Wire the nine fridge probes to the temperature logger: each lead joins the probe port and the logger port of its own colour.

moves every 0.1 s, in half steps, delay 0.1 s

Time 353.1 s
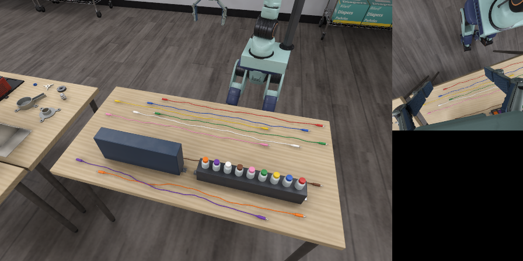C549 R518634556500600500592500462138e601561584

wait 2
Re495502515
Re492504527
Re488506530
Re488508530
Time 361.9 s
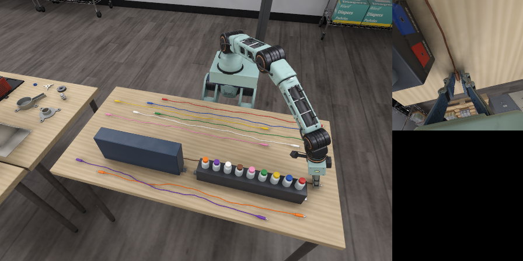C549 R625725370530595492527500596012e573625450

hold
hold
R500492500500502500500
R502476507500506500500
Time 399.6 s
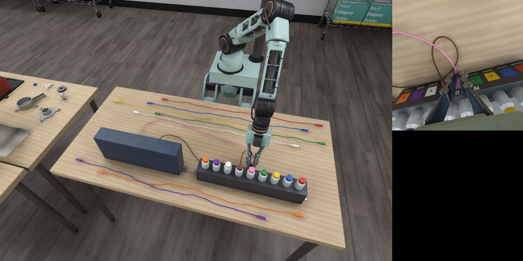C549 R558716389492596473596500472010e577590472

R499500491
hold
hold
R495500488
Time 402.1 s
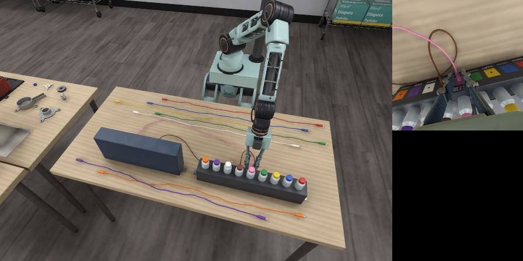C549 R557716386492596472596500472022e576591470

R499500502500500500478
hold
R500500500
hold
hold
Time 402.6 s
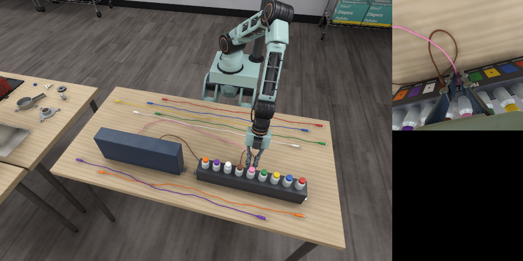C549 R557716386492596472596500472011e576591471

hold
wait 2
R499500496
R499500491
R495500482
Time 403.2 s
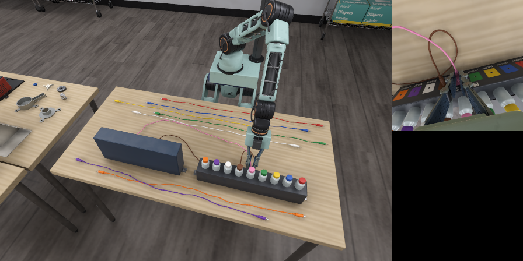C549 R557716386492596472596500472010e576591470

R492500472
R490500472
hold
R495498488
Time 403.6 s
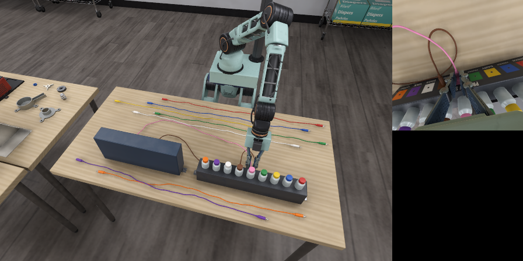C549 R557716385493596475596500472011e576593469

R500498500
R501498503
R501498503
hold
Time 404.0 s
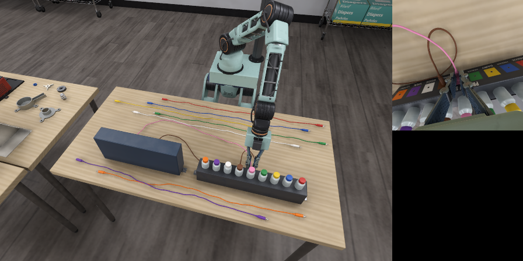C549 R557716385492596472596500472010e576592470

hold
hold
R501498503500500500511
hold
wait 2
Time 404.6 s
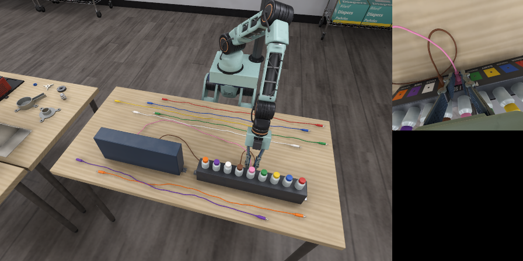C549 R557716386492596472596500472022e576592470

R499494504500498500500
R501484509500494500500
R508472515500486500500
R518464522500474500500
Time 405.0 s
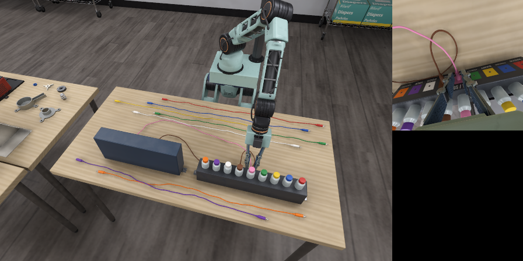C549 R557714387493596471597500475022e575590471

R529464528500468500500e483462533
R542474534500464500500
R554488534500462500500
R555496532500462500500
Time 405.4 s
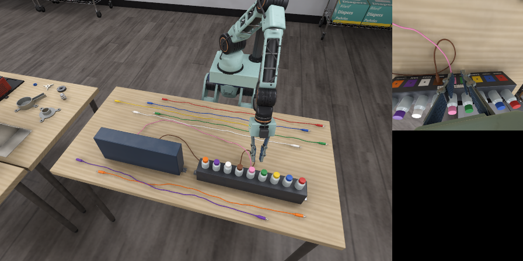C549 R565707393500595470600500501022e572582478

R557502533500462500500
R557504531500462500500
R559504533500462500500
R559504531500462500500
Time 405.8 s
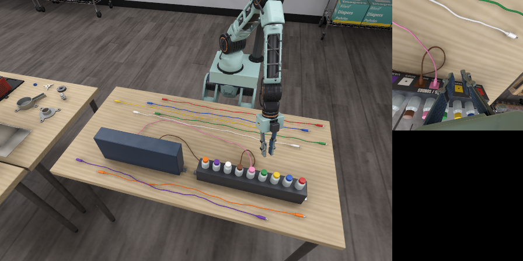C549 R578707400508595471596500529022e568578482

R557504531501462498500
R557504533503462499500
R557504533500462500500
R559504533500462500500
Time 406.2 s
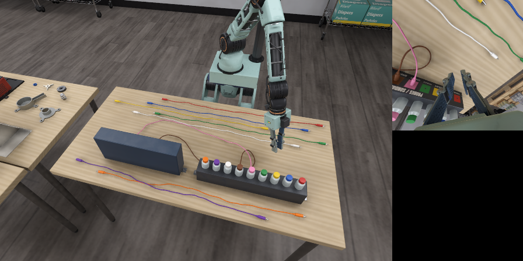C549 R590708407516595475583500555022e566577483

R557504531501462498500
R557502531501462498500
R557502533500462500500
R559504533500460500500
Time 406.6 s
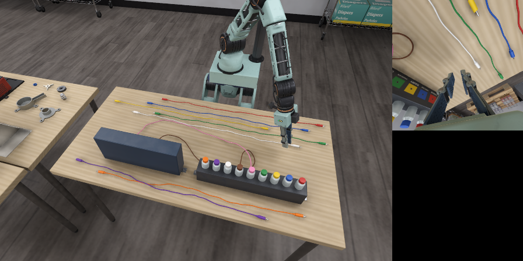C549 R603709415523595480564500577022e565577482

R556504530501462498500
R550504528501462498500e505508491
R542504526500466500500e506508494
R532502518500476500500e502506492
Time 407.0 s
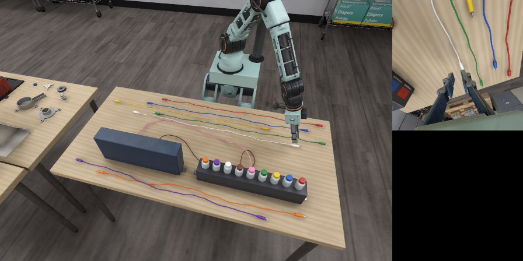C549 R614710421528595488539500592022e566578481

R518500510501486498500e500504494
R507500504501494498500e499502497
hold
hold
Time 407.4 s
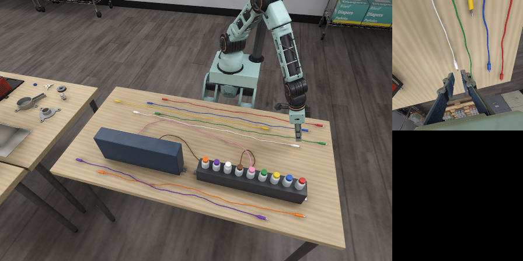C549 R618710423530595491530500595022e566579480

hold
hold
R501536498
R501570498
R501570498
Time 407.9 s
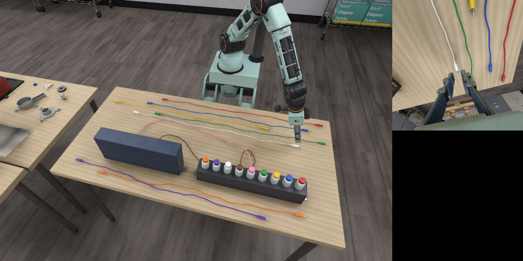C549 R618715423530595491530500595022e566580478

R499544497
R498528499
R500518500
R500510500
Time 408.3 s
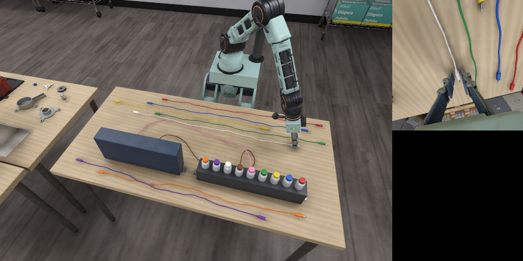C549 R618725423530595491530500595022e567587471

hold
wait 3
R500504500500502500490
R500504500500502500490
R500504500500500500490
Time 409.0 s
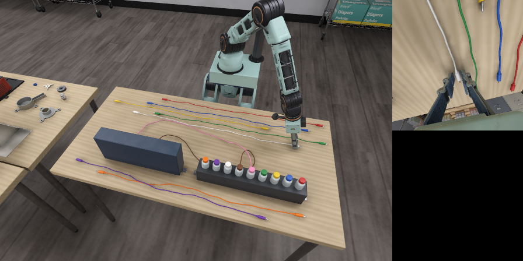C549 R618725423530595491531500595021e567587471

R500502500500500500486
hold
hold
hold
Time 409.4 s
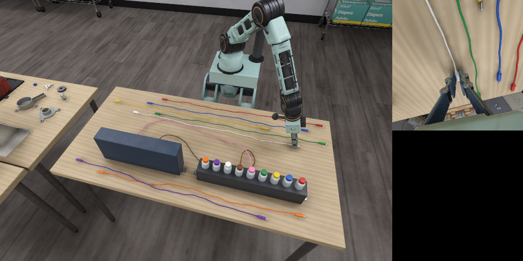C549 R618725423530595491531500595011e567587471

hold
R500492500499502502500
R500472500499506502500
R496450499500516500500
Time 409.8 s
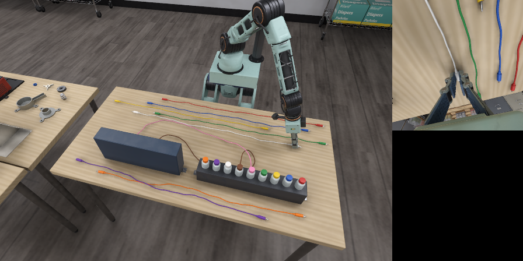C549 R618725423529595490531500595010e568587471

R487434496500526500500
R468432494502534501500
R444444491502536501500
R425462485500538500500
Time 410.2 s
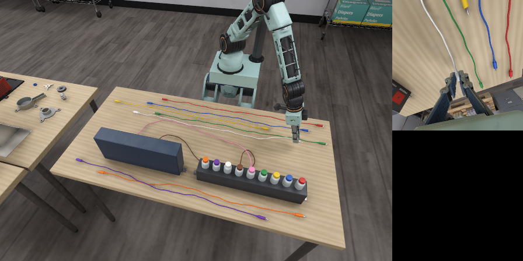C549 R615712422527595485548500588010e568578482

R415480484501538503500
R412494485501538503500
R411500484501538503500
R409500482500538500500
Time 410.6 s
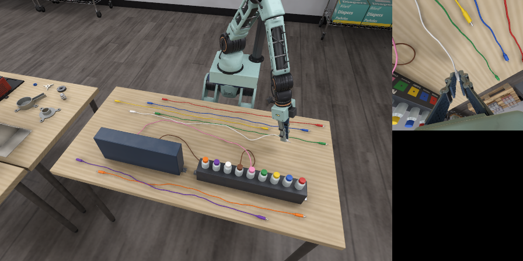C549 R597707419521595479571500570010e563573488

R409500484500538500500
R412500485501538503500
R411498484501538503500
R411500484499538502500
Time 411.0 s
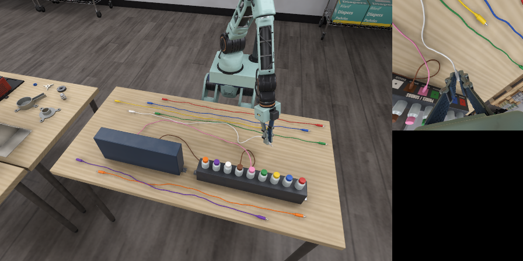C549 R577706415514596474588500547010e560572489

R409500484500538500500e499502496
R411500482502538501500e503504490
R414502481501538503500
R413508477501538503500
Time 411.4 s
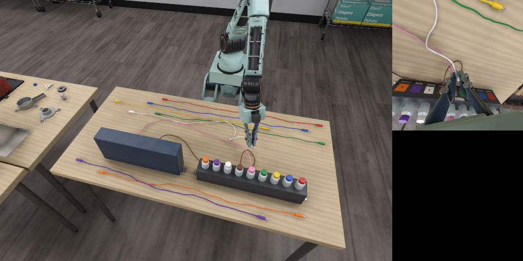C549 R558706412506596472598499520010e558572488

R415516469500538500500
R430526461500538500500
R449536457499536502500
R471536457499530502500
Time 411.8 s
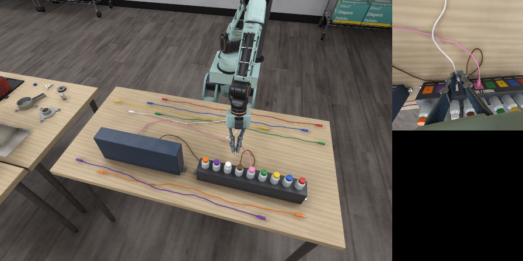C549 R540710405498596472600499491010e558577481

R484530465499522502500
R492518479500514500500
hold
hold
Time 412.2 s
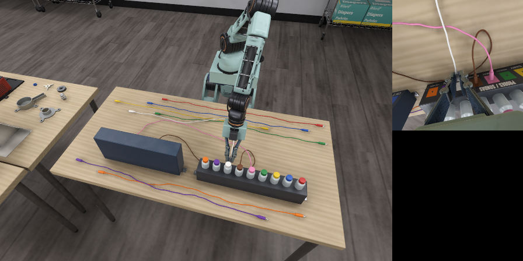C549 R535716398493596474596500474010e562584472

R500500500
hold
hold
hold
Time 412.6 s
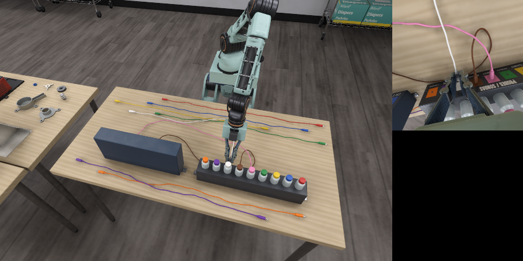C549 R535716398493596473596500473010e562584472

hold
R500500494497502501500
R498498487497504501500
R498498485
R497500489
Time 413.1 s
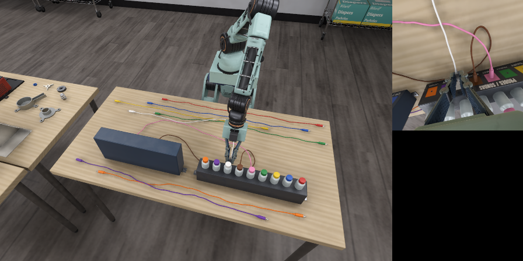C549 R535716396492596472596500472010e562585472

R497500491
R497500491
R498500493
hold
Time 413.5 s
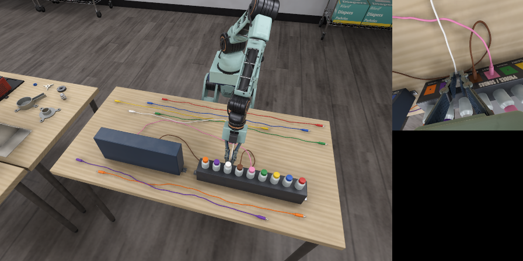C549 R535716394492596473596500471010e563586470

hold
R497500489
R495500482
R493500477
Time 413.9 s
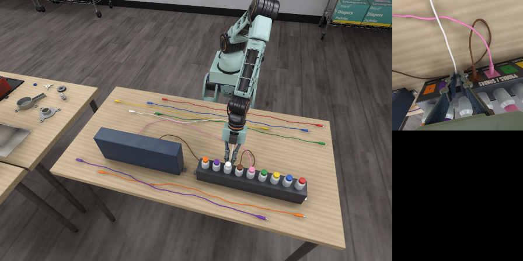C549 R534716393492596473596500471010e562587470

R492500472
R493500475
R495498482
R499498491
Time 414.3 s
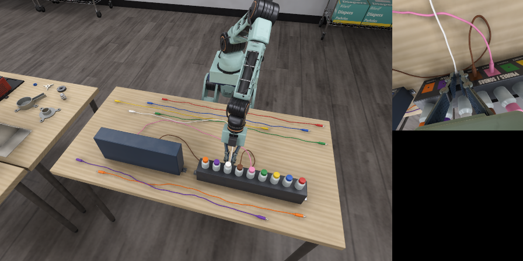C549 R534716392492596475596500471010e562588468

R500498500
R501498503
R503498505
hold
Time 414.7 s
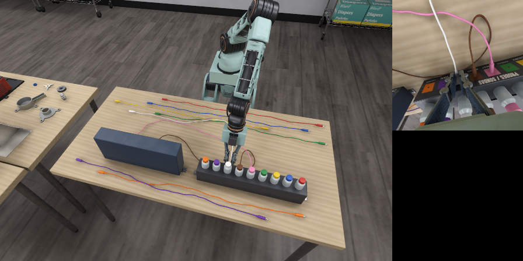C549 R534716392492596472596500471010e562587469

hold
hold
R501498503500500500511
hold
hold
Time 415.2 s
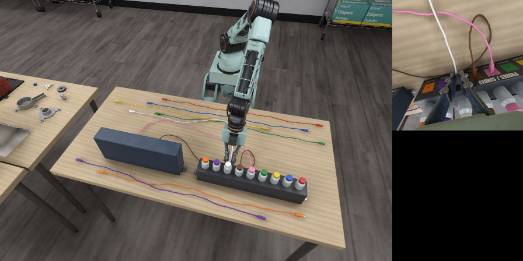C549 R534716392491596472596500471012e562587469

R501500503
hold
hold
R501490504500502500500
R502470515500506500500
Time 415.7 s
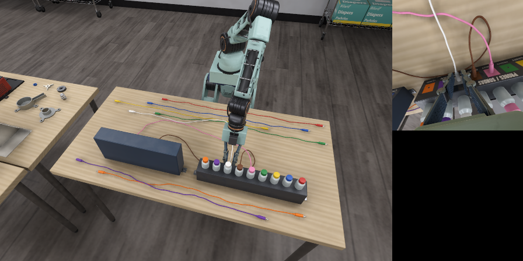C549 R534716392491596472596500471022e562587470

R488458530500512500500
R463456549500518500500
R438468562500524500500
R421486565500528500500
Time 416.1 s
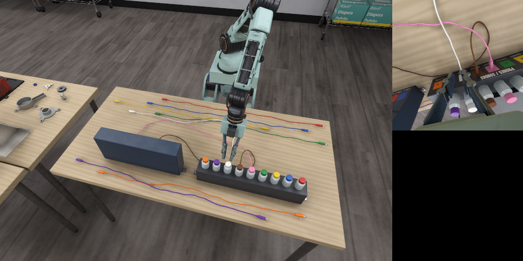C549 R531708399489596473593500463022e563581476

R410500566502530501500e479486514
R406504567502530501500e474490509
R406502567500528500500e470490507
R406502567500528500500
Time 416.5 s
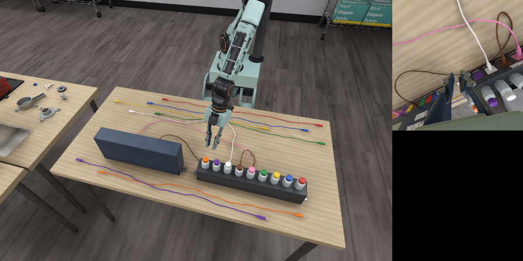C549 R512707413484596476583500444022e558577481

R407504567502530501500
R407504567502530501500
R410502566499528502500
R410502566499528502500
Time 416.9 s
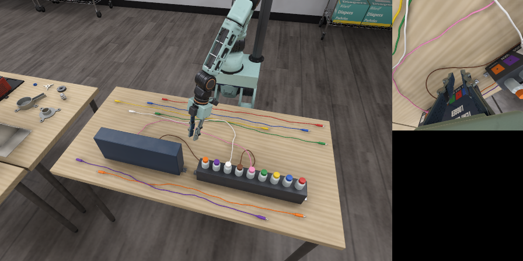C549 R492707428479596480569500427022e550575482

R407504567502530501500
R407504567502530501500
R407504567499530502500
R408502565499528502500
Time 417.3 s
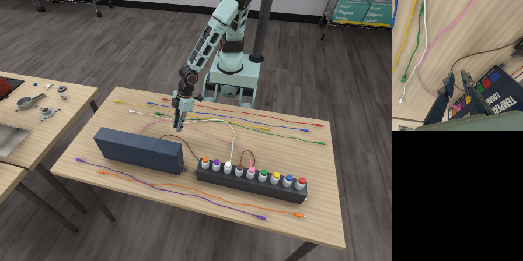C549 R472708443475596485551500414022e540575482

R408502565502528501500
R407504567502528501500e458520487
R407504567499528502500e456522488
R409502568499530502500e451522489
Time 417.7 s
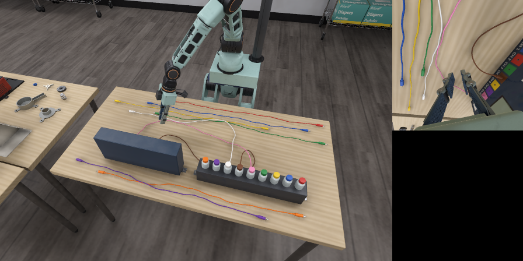C549 R452709457472596491531500405022e530578481

R408502565499530502500
R410504566499528502500
R407502567501528503500
R410502566502530501500
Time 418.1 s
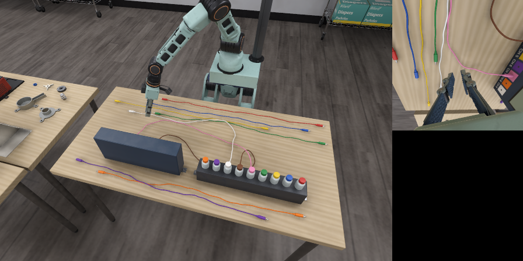C549 R432709472470595497510500400022e517583479

R413502563500530500500
R421502557499528502500
R434502550501524503500
R451502537501518503500
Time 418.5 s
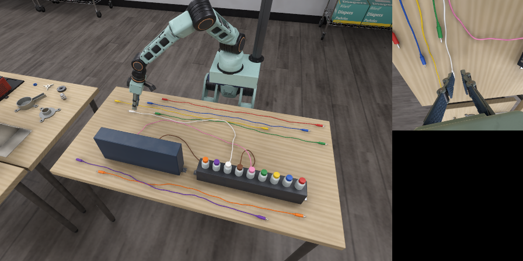C549 R413710485470595504487500401022e505592477

R470500522499512502500
R489500509
hold
hold
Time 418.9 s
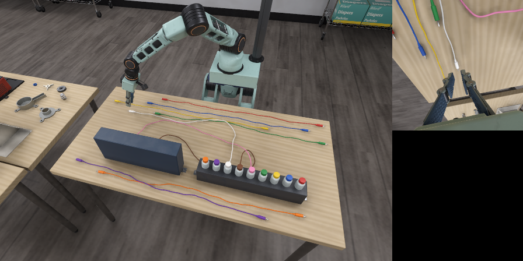C549 R405710491470595507478500402022e500596477

hold
hold
R501536498e489522488
R501570498500502500500
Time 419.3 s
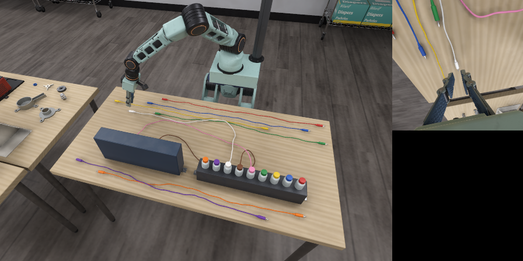C549 R406710491470595507478500402022e500596477

R499568497
R500544500
R502528501
R500520500
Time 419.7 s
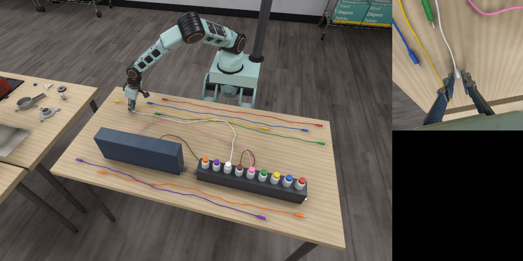C549 R406723490470595507477500403022e496603475

R500510500
hold
hold
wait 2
R500502500500500500490
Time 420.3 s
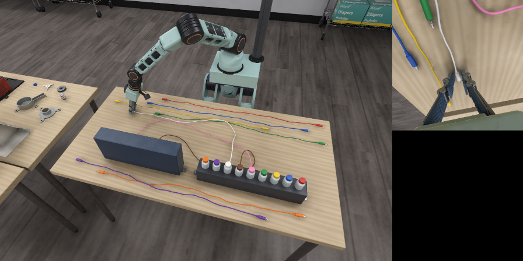C549 R406725491470595507477500403022e495604475

R500502500500500500490
R500502500500500500479
hold
hold
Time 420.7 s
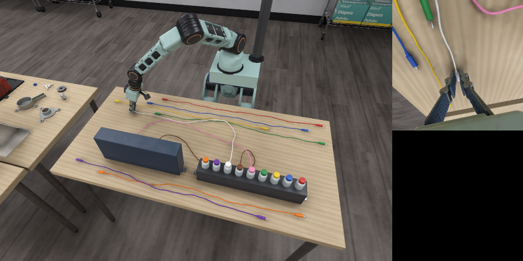C549 R406725491470595507477500403011e495604475

hold
R499494497500498500500
R499482497500492500500
R500466500500484500500
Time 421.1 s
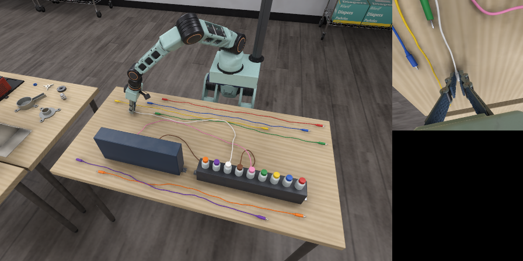C549 R406724490470595507479500402010e495604475

R500454500500474500500
R499448491501468498500
R498448480501464498500
R498454466501462498500
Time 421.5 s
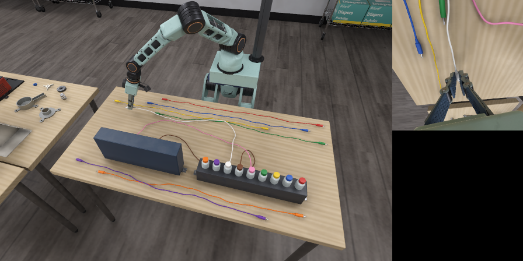C549 R406714489469595501499500400010e496596481

R497464455500462500500
R495474448500462500500
R495484442498460499500
R496490440499462497500
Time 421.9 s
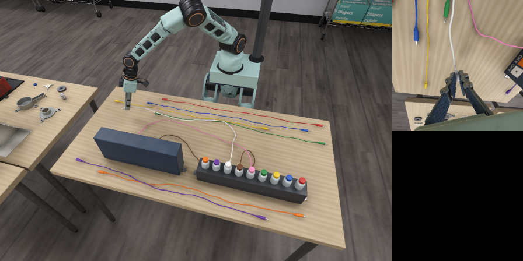C549 R405707479471595492528501404010e498590486

R496496440501462498500
R496500440500462500500
R495500442500462500500
R496500440498462499500e485518495
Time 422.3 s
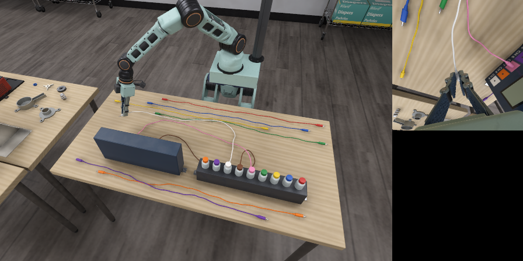C549 R404706466475596484555500416010e495592487

R496504440498462499500e483522495
R496508440500462500500e480524498
R495512442500462500500
R493516443500462500500
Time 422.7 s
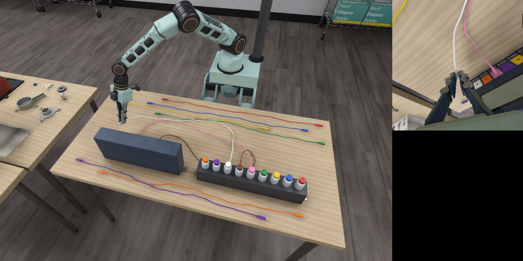C549 R403707453482596478576500435010e491596486

R492522445500462500500
R490524451500464500500
R492528458499466502500
R494526467497470501500
